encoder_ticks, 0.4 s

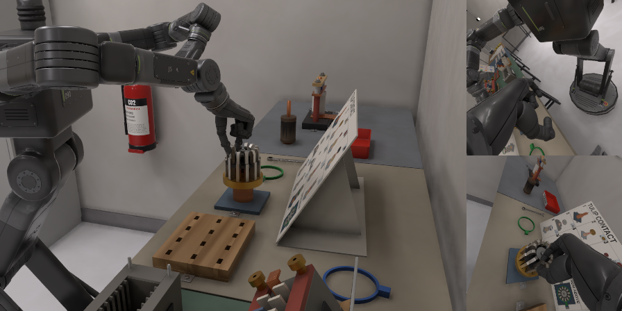R joints 108 43 -114 103 90 -39 16, 500 -115 1063, 1 1 -100, 70 71 2, 4, tips 15 34 124, 16 60 125, 7 45 63, -10 43 56, -22 42 51. L joints 92 54 -76 108 129 -88 -63, 339 171 1152, 0 0 -100, 51 86 0, 30, tips 16 -16 107, 16 -78 108, 6 -43 74, -10 -40 66, -21 -39 59. Torso joints 377. Base. Camera 554 -1136 1430, -5 93 -36, 100 5 -1
3277,2541,748,3223,3071,1608,2233,4,15,34,124,16,60,125,7,45,63,-10,43,56,-22,42,51,3092,2667,1188,3276,3519,1045,1336,30,16,-16,107,16,-78,108,6,-43,74,-10,-40,66,-21,-39,59,377,0,0,2048

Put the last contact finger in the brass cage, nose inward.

3275,2538,740,3223,3065,1617,2238,0,16,49,119,18,45,120,7,45,63,-10,42,56,-22,41,51,3092,2667,1188,3276,3520,1045,1336,30,16,-16,107,16,-78,108,6,-43,73,-10,-40,66,-21,-39,60,377,0,0,2048
